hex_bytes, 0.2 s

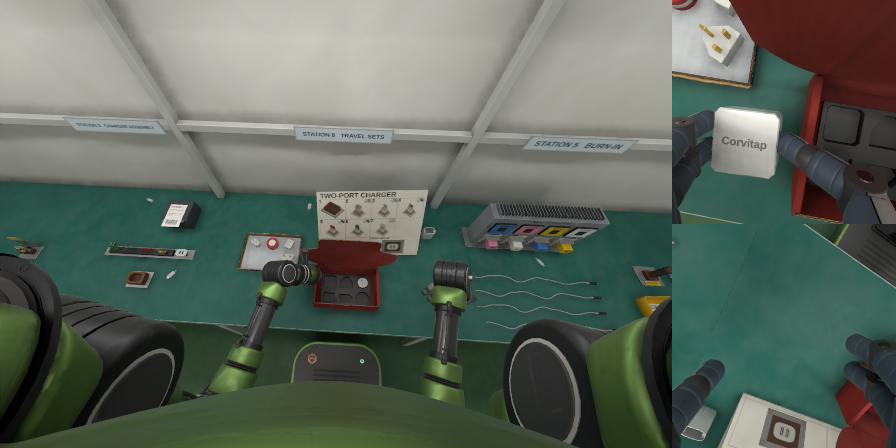R 348 830 244, 0 100 0, -85 0 -53, 94, tips 0 -56 145, 12 55 147, -12 55 147. L -101 885 304, -7 95 31, 100 7 2, 43, tips 0 2 142, 12 -58 147, -12 -58 147. Base. Camera 1014, 0 86 51, 100 0 0

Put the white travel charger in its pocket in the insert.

800800800800800800411800800800800800800800800800832A4780E7E67F5851C57800800800800800800800800800800800800
